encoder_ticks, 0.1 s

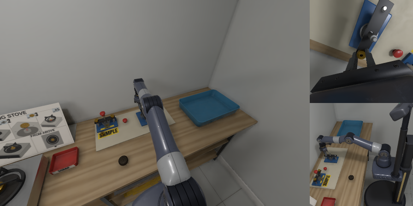R joints 5 78 17 0 85 133, 740 -61 100, 0 0 -100, -67 74 0, 25. Torso joints 574. Base. Camera 20 120 759, 70 -30 -65, -39 -92 0
2107,2934,2246,2048,3011,3559,25,574,0,0,2048

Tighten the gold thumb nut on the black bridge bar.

2106,2935,2244,2048,3013,3508,40,574,0,0,2048
